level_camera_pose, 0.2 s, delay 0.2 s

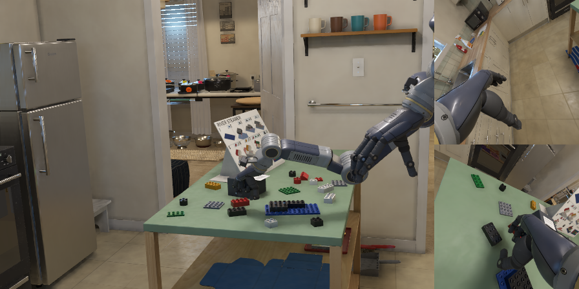R 76 573 1766, -1 100 0, -65 0 76, 26, tips 16 18 106, 16 76 108, 6 44 74, -10 40 66, -21 39 60. L 330 290 1029, 0 100 0, 100 0 3, 96, tips 15 12 123, 21 -106 124, 4 -106 125, -13 -107 122, -28 -104 102. Base. Camera 1426, -1 20 98, 100 5 0
R519643692499600500435500576026t500500500i500500500m500500500r500500500l500500500 L582573507500600500600500503096t500500500i500500500m500500500r500500500l500500500 B500500500

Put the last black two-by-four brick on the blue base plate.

R511646690500600500474500597027t500499500r499500500l500500501
